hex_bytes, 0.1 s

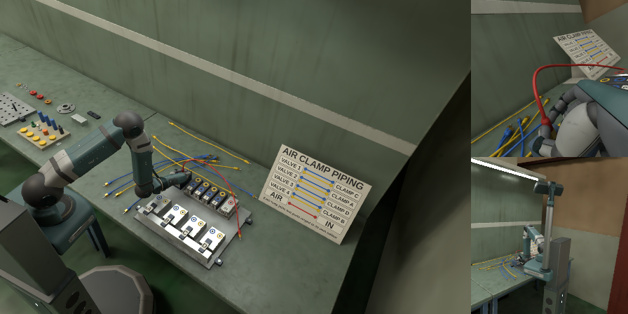R -154 1073 986, 20 42 89, 98 -17 -14, 2, tips 21 33 107, 19 55 107, 7 45 63. Base. Camera 1156, 6 70 72, 100 -9 0

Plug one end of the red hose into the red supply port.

7E37FD80E7F57FC7E8FFF8008008007FD80780C800800800800800800
